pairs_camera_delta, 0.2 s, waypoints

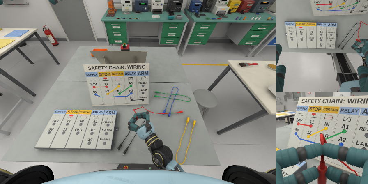R -16 114 533, -52 -65 55, 86 -41 31, 0, tips 19 -5 108, 19 6 108, -19 12 108, -19 -11 108. L -271 -239 252, 0 61 79, 100 0 0, 112, tips 19 66 131, 19 -66 131, -19 -66 131, -19 66 131. Base. Head 0 53. Camera 1524, 0 -61 -80

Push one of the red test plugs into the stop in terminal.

R: position x=+0 y=+0 z=+0 thumb thumb_x=+0 thumb_y=+6 thumb_z=-4 index index_x=+0 index_y=-9 index_z=-7 middle middle_x=+0 middle_y=-9 middle_z=-6 ring ring_x=+0 ring_y=+8 ring_z=-5 | L: position x=+0 y=+0 z=+0 | base forward=+1 left=+9 turn_left=+0.0
